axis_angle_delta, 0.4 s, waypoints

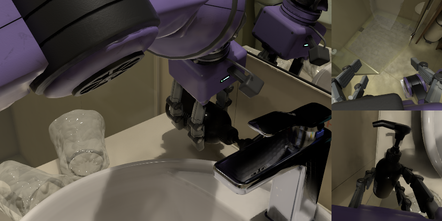R 678 -559 893, 33 0 -94, -66 72 -23, 61. L 219 206 669, 66 0 -75, -2 -100 -2, 128. Camera -20 -578 1365, 83 10 -55, 12 -99 0

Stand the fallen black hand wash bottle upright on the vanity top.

right position: 0.0 0.1 0.3; rotation: -0.55 -0.78 0.30 0.3; gripper: 5.2
left position: 0.0 0.0 0.0
